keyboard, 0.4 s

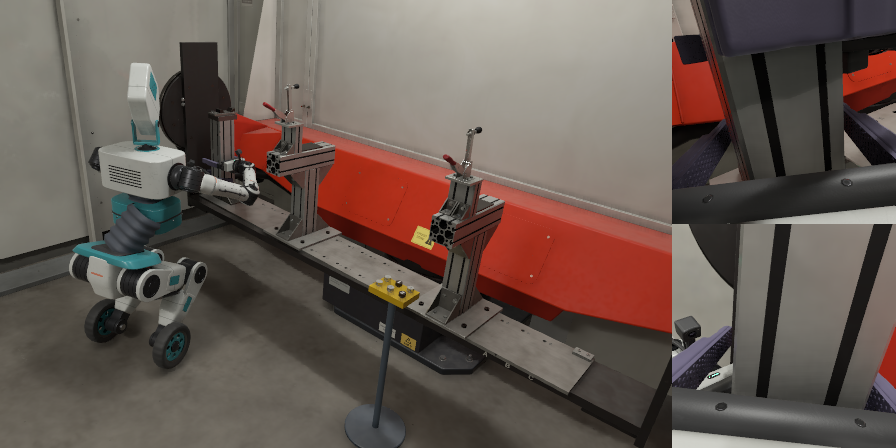R -594 820 2609, -81 -1 59, 59 0 81, 128. L -519 914 2597, 94 2 33, 33 0 -94, 128. Base. Camera 1043, 3 41 91, 100 -7 0

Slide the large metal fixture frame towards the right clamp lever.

R> a4 s5 L> a5 s5 e1
